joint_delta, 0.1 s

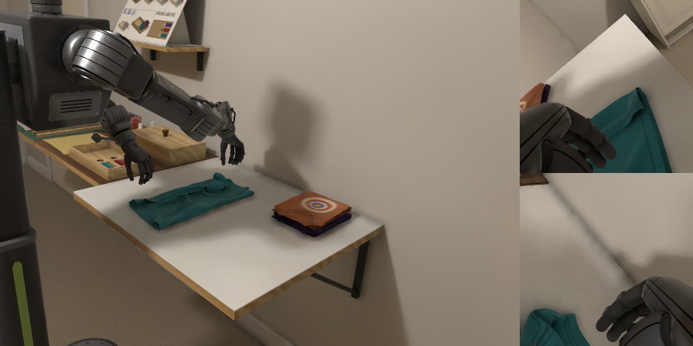R joints 57 0 -64 47 32 -61 37, 631 19 878, -16 -3 -99, 97 17 -16, 30, tips 13 18 105, 18 61 105, 3 60 105, -10 61 102, -24 63 92. L joints 55 52 -103 129 37 -38 14, 296 65 874, 1 -1 -100, -23 97 -1, 29, tips 12 -19 104, 18 -60 105, 3 -61 106, -10 -61 102, -23 -63 92. Torso joints 812. Base. Camera -352 -1037 1385, 69 63 -35, 69 -72 7

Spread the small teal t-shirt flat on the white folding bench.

R515483486469519504497501t500500499i500500500r500500500l500500500 L565479453475609532389499t500500500i500500500r500500500l500500500 B500500500
